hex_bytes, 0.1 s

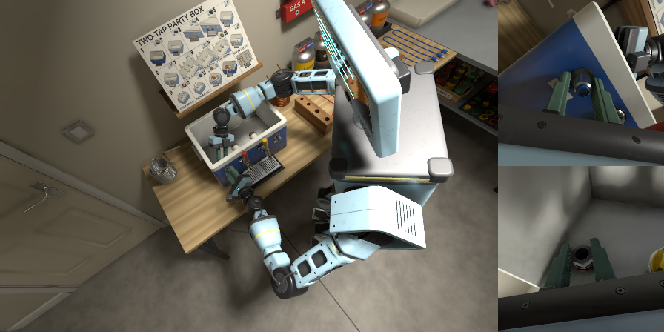R -277 919 526, -14 74 -66, 70 55 47, 26. L -239 921 468, -56 2 83, 60 -68 42, 29. Base. Camera 1079, -14 87 46, 99 16 0

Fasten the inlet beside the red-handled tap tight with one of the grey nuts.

800800800800800800FFF8008008008017FA578BCD800800800
